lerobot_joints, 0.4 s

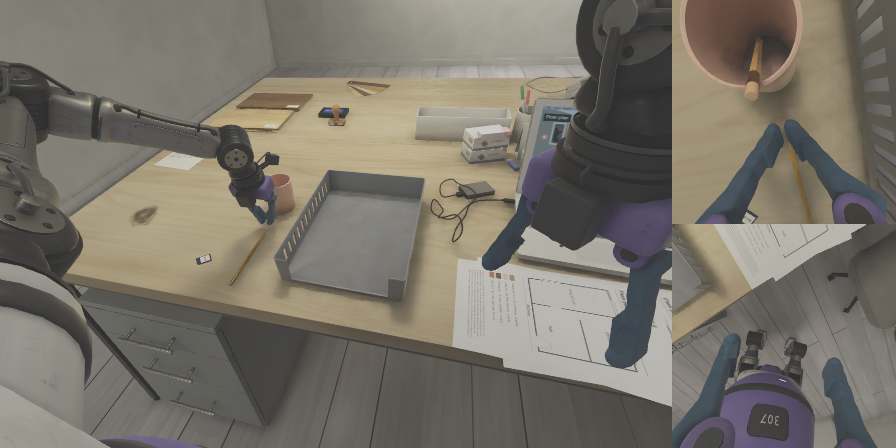R joints 107 6 -87 84 -74 96 -101, 444 31 276, 0 0 -100, 0 -100 0, 100. L joints 36 101 -64 104 79 -53 57, 348 617 33, 17 16 -97, 70 -71 0, 4. Torso joints 163. Camera 206 -53 519, 34 71 -62, 87 -49 -8
{"right_j1.pos": 106.8, "right_j2.pos": 6.5, "right_j3.pos": -87.2, "right_j4.pos": 84.5, "right_j5.pos": -73.7, "right_j6.pos": 96.1, "right_j7.pos": -100.7, "right_grip.pos": 100, "left_j1.pos": 36.4, "left_j2.pos": 100.6, "left_j3.pos": -64.4, "left_j4.pos": 104.0, "left_j5.pos": 79.4, "left_j6.pos": -53.0, "left_j7.pos": 56.7, "left_grip.pos": 4, "t1.pos": 162.5}

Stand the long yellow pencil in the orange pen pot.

{"right_j1.pos": 106.8, "right_j2.pos": 6.1, "right_j3.pos": -87.3, "right_j4.pos": 84.0, "right_j5.pos": -73.7, "right_j6.pos": 96.1, "right_j7.pos": -100.9, "right_grip.pos": 100, "left_j1.pos": 34.8, "left_j2.pos": 98.4, "left_j3.pos": -66.2, "left_j4.pos": 102.2, "left_j5.pos": 75.6, "left_j6.pos": -49.3, "left_j7.pos": 59.1, "left_grip.pos": 9, "t1.pos": 162.5}
